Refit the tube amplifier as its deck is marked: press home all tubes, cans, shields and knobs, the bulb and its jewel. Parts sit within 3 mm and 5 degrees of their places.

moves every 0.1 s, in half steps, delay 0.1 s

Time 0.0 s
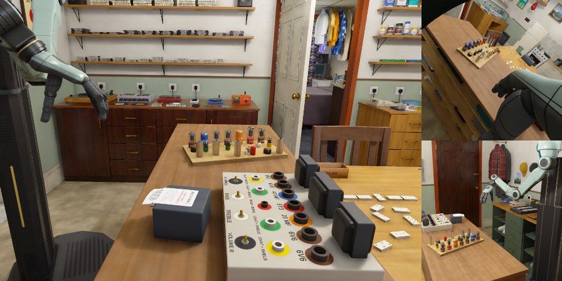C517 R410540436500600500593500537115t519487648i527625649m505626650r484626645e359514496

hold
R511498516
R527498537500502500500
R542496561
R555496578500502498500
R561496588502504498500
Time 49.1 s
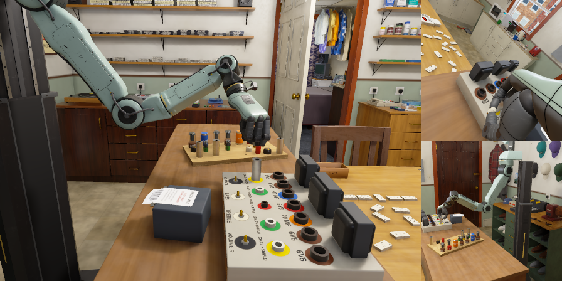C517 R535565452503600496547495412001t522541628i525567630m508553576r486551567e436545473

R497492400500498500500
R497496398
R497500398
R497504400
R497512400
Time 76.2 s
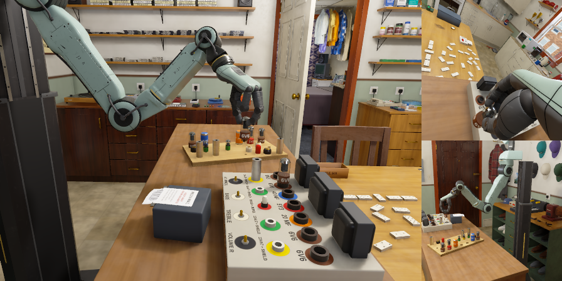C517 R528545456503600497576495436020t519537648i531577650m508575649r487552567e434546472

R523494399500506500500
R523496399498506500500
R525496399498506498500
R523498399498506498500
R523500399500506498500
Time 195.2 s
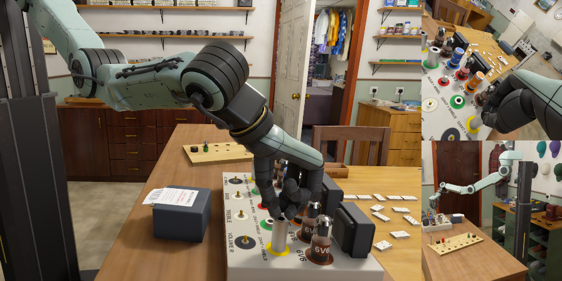C517 R532563359505600502594495533000t520545649i531564651m508564650r487549580e443510405

R500504500t500503499i499498499m500498499r500500499
R500510500t500506498i499497499m500497499r500500497
R498520500t501509497i499495498m499496498r500500496
R498528502i499495498r500500496
R500540504r500500497
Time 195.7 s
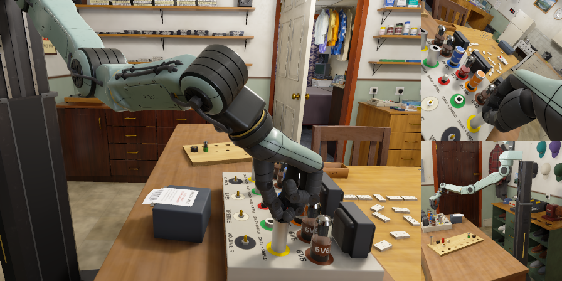C517 R532564359505600502594494533000t520550648i531561650m508561649r487549577e443510405

R502548504r500500497
R502550504r500500497
R502544504r500501497
R504528504r500501497
R506510502r500501497
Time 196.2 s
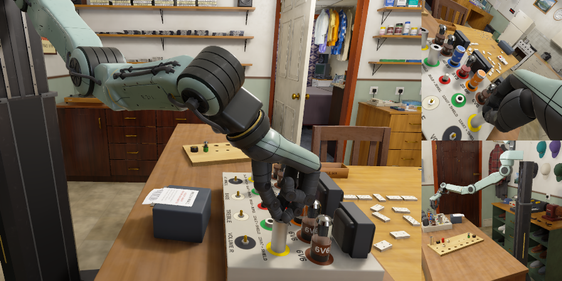C517 R532564359506600501594494533000t520551647i531561650m507561649r487549572e443510405

R506506502r500501497
hold
Rr500501498
R502506502r499501499
R502506500
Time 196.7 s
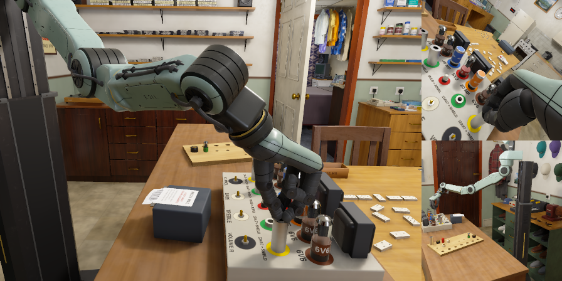C517 R532564359505600502594495533000t520549648i531560649m507561649r487551568e443510405

R502500500t500502499i500502500m501503500r500500502
R500490504t500491500i501511501m501512501r501497507
R497476518t500483501i500518501m501518501r501498508
R493468536t500483501i500516500m500515501r500499507
R488474556r500500506
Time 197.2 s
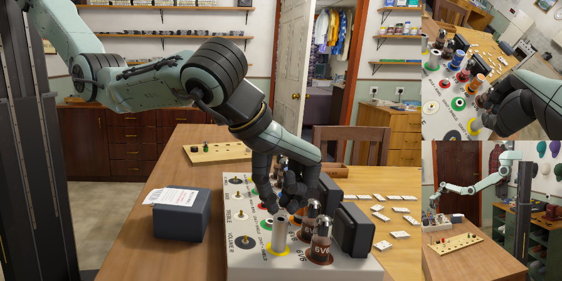C517 R532561362505600502594495533017t520538648i531574650m509575650r487549575e442512406

R484484573500498500500
R483492583t500499500m500501500
R479496593
R477498603502498502500
R478498609502496502500
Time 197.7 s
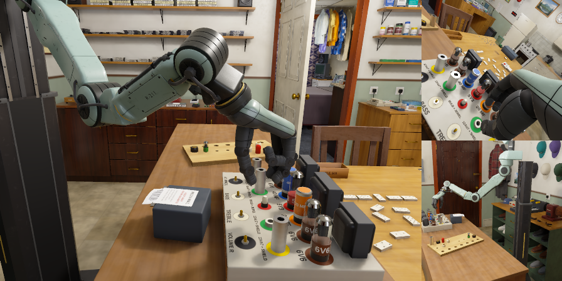C517 R527557383505600501594495534029t520532649i531580650m508580650r487549580e437529419

R478500609
R478504609
R478506607502498502500
R478506607
R476506607502498500500
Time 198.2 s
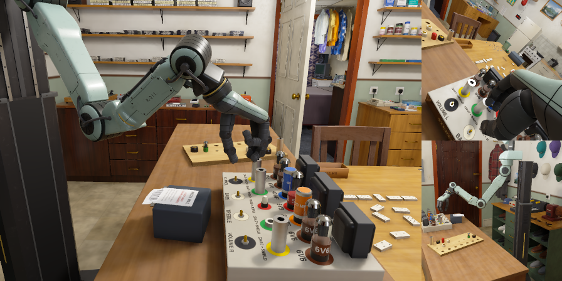C517 R520557413505600501593495535029t520532649i531580650m508580650r487549580e429543436

R476506609502496500500
R478506609
R478508607
R477510605
R477510605500498500500
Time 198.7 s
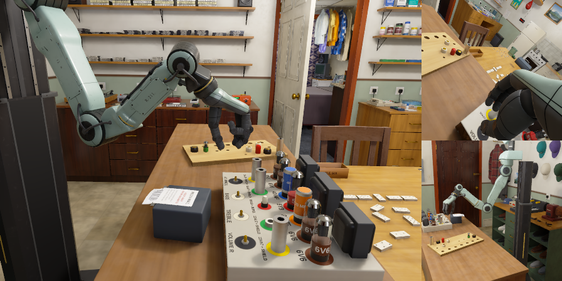C517 R514559443505600502593495537029t520532649i531580650m508580650r487549580e420552451

R477510605
R477510605502498502500
R477510605
R477512605502496500500
R477514605
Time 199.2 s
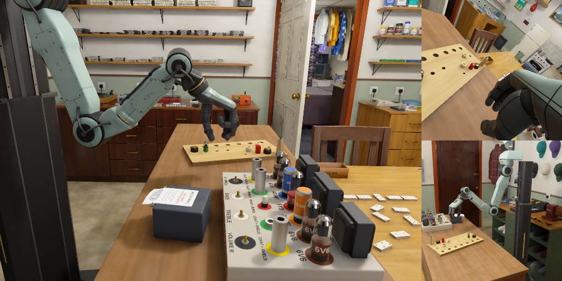C517 R507562472505600502592495538029t520532649i531580650m508580650r487549580e411556463

R477514605
R477514605
R475518605502498500500
R477520603
R477524601500496500500
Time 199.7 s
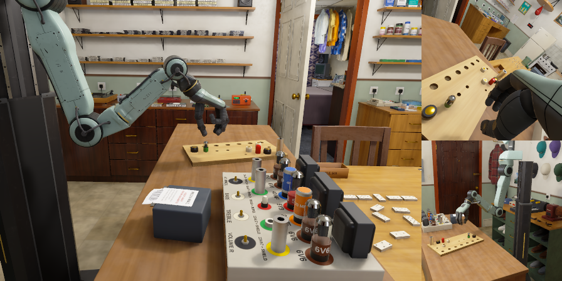C517 R501566502505600502592495540029t520532649i531580650m508580650r487549580e403558471

R481528591
R486530568
R489526542
R495514516
R498502504
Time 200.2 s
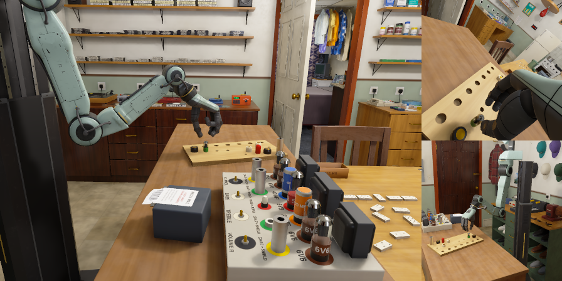C517 R497573521505600501591495541029t520532649i531580650m508580650r487549580e399559475

R500500500
hold
hold
hold
R498500498
R498500496
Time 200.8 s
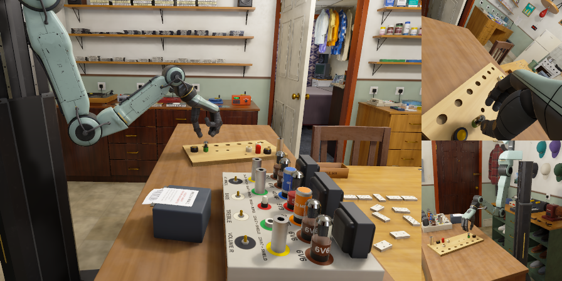C517 R497573521505600502591495541029t520532649i531580650m508580650r487549580e399559475

hold
hold
R500520502t500501500m500499500
R502542502t500505500i500496500m500495500
R502544500
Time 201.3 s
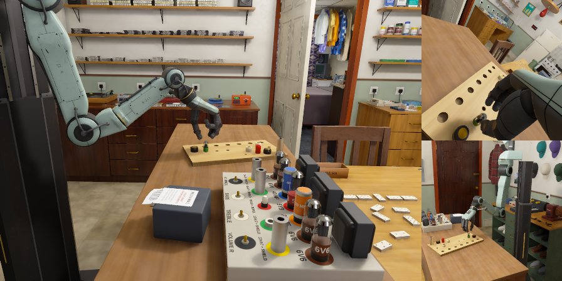C517 R497576520505600502591495541028t520532649i531580650m508580650r487549580e398559475

R500534500t500505500i500496500m500495500
R498522500t500504500i500496500m500495500
R500510500t500504500i500496500m500495500
Rt500504500i500496500m500495500
Rt500499500i500495500m500494500
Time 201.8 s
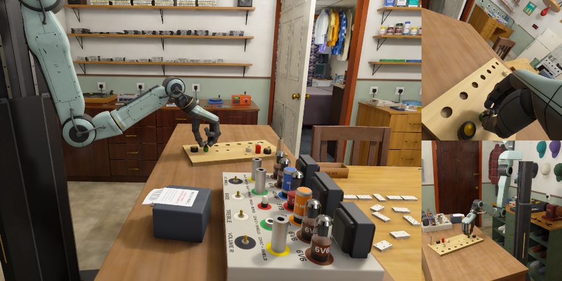C517 R497583520505600502591495541014t520539649i531573650m508571650r487549580e395560473

Rt500502499i499499500m500498499
Rt500508498i499498499m500497498r500500498
Rt501515496i499497498m499496497r500500496
Rt501515496i499495498m499495497
Ri499493498m499493497r500500496
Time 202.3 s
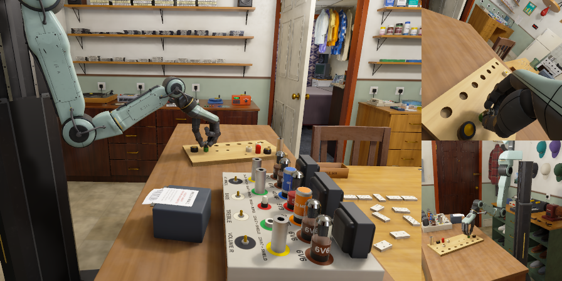C517 R497583520505600502591495541011t520541648i531572650m508570650r487549577e395560473

Rr500500497
Rr500500497
Rr500501497
R500486496
R502462490r500501497
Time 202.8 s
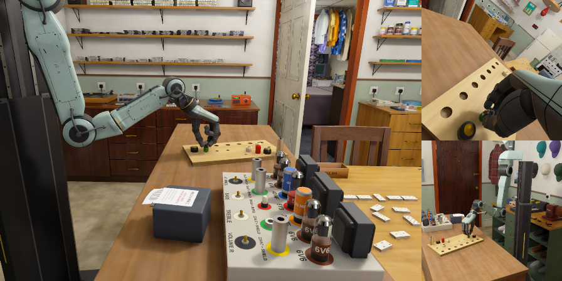C517 R497583520505600502591495541010t520541648i531572650m507569650r487549572e395560473

R509448470500504500500
R516448437500512500500t500513496m500494498r500501497
R521456411500518500500
R525464401500518500500
R527472399500518500500
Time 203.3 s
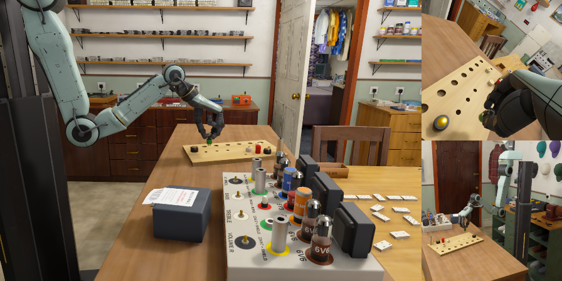C517 R501570505505600502595494532010t520541648i531572650m508569650r487551568e399559473

R525478399500516500500
R525484397498516502500
R527484395498516500500
R527486395498516500500
R527488395498516500500
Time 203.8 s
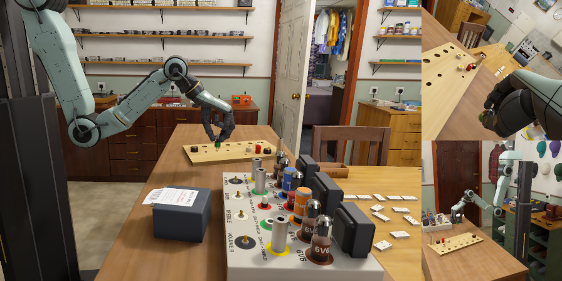C517 R508565476505600502598494517010t520541648i531572650m508569650r487551568e404558468

R527490395498516500500
R527492397498516500500
R527492397498516500500
R527494395498516500500
R525496395498516500500
